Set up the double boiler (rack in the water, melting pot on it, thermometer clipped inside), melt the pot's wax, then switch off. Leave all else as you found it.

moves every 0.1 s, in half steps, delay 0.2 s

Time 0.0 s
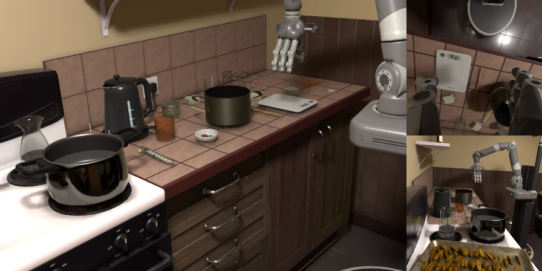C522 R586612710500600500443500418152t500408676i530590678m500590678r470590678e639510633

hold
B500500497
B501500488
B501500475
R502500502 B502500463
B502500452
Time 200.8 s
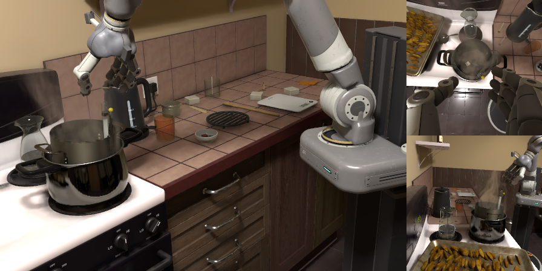C522 R433578539465587535571500570069t500453676i530545678m500546678r470545678e550517546

hold
hold
hold
hold
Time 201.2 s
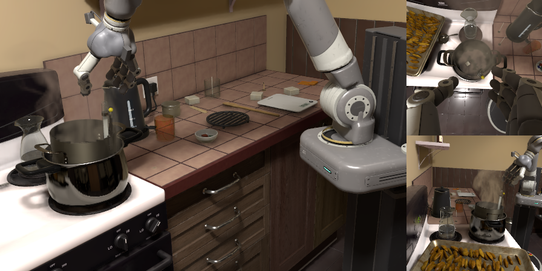C522 R433578539465587535571500570069t500453676i530545678m500546678r470545678e550517546

hold
hold
hold
hold
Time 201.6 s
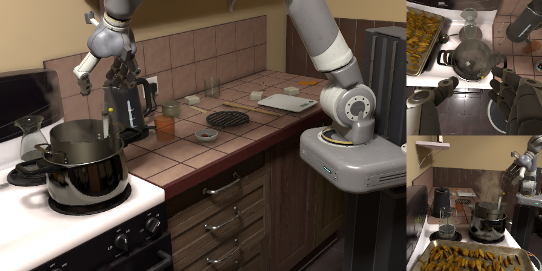C522 R433578539465587535571500570069t500453676i530545678m500546678r470545678e550517546

hold
hold
hold
hold
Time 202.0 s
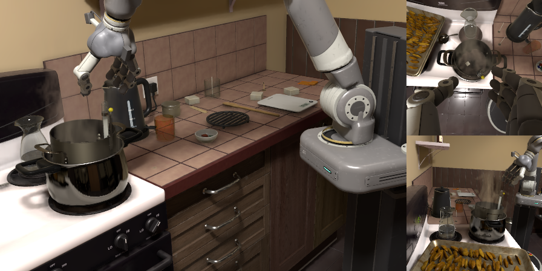C522 R433578539465587535571500570069t500453676i530545678m500546678r470545678e550517546

hold
hold
hold
hold
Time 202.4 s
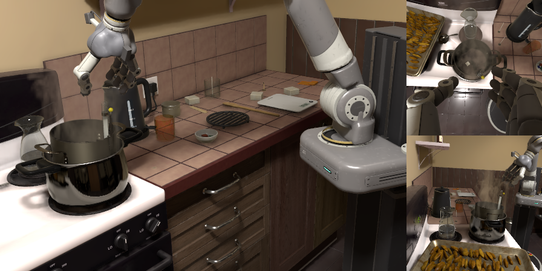C522 R433578539465587535571500570069t500453676i530545678m500546678r470545678e550517546

hold
hold
hold
hold
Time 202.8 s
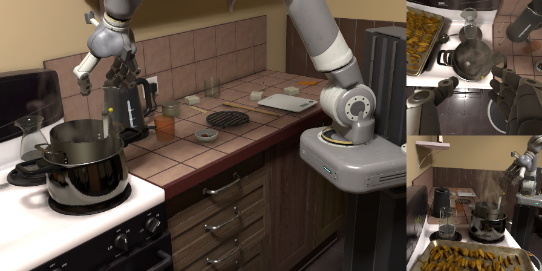C522 R433578539465587535571500570069t500453676i530545678m500546678r470545678e550517546

hold
hold
hold
hold
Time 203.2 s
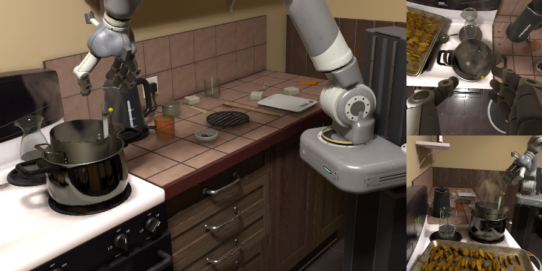C522 R433578539465587535571500570069t500453676i530545678m500546678r470545678e550517546

hold
hold
hold
hold
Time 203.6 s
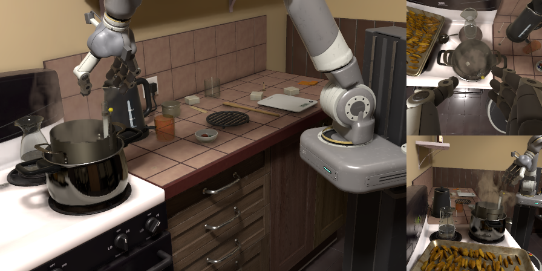C522 R433578539465587535571500570069t500453676i530545678m500546678r470545678e550517546

hold
hold
hold
hold
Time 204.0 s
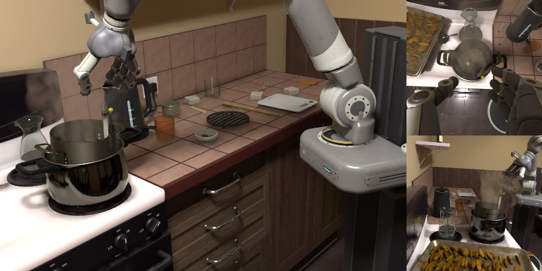C522 R433578539465587535571500570069t500453676i530545678m500546678r470545678e550517546

hold
hold
hold
hold
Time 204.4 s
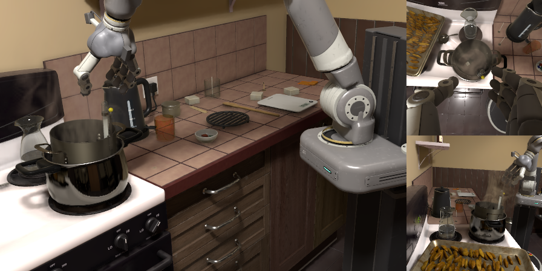C522 R433578539465587535571500570069t500453676i530545678m500546678r470545678e550517546

hold
hold
hold
hold
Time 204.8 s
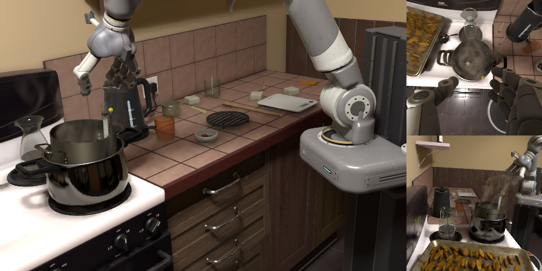C522 R433578539465587535571500570069t500453676i530545678m500546678r470545678e550517546

hold
hold
hold
hold
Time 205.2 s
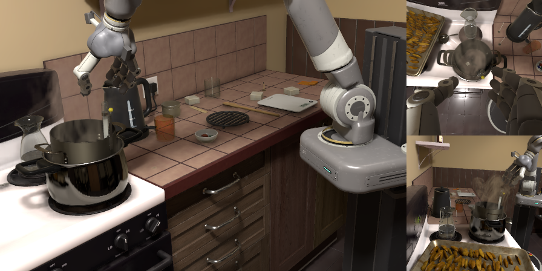C522 R433578539465587535571500570069t500453676i530545678m500546678r470545678e550517546

hold
hold
hold
hold
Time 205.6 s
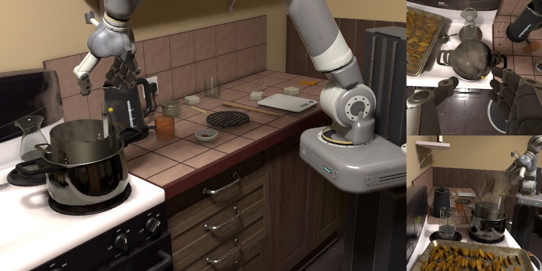C522 R433578539465587535571500570069t500453676i530545678m500546678r470545678e550517546

hold
hold
hold
hold
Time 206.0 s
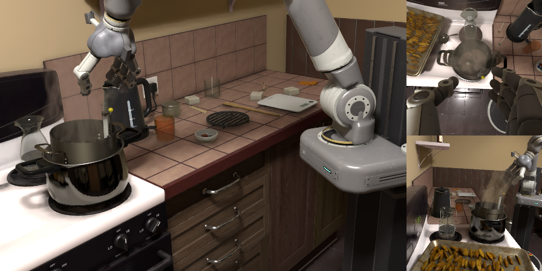C522 R433578539465587535571500570069t500453676i530545678m500546678r470545678e550517546

hold
hold
hold
hold
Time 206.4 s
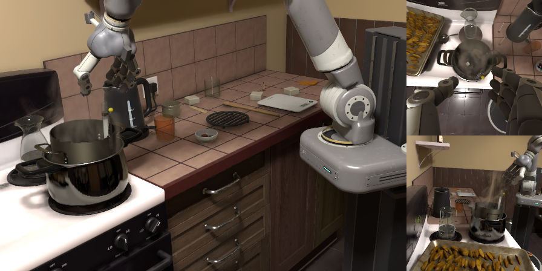C522 R433578539465587535571500570069t500453676i530545678m500546678r470545678e550517546

hold
hold
hold
hold
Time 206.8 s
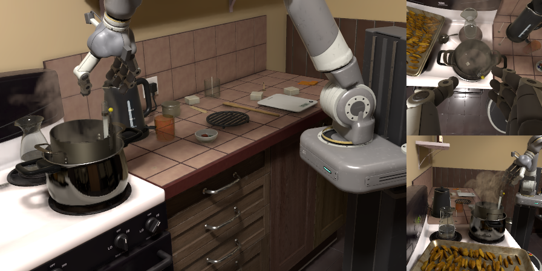C522 R433578539465587535571500570069t500453676i530545678m500546678r470545678e550517546

hold
hold
hold
hold
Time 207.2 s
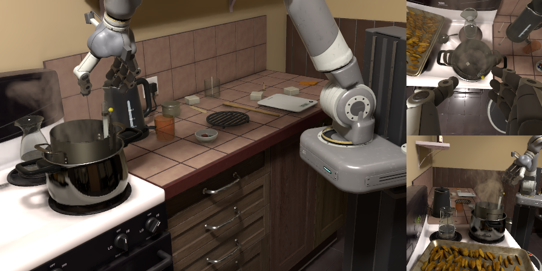C522 R433578539465587535571500570069t500453676i530545678m500546678r470545678e550517546

hold
hold
hold
hold
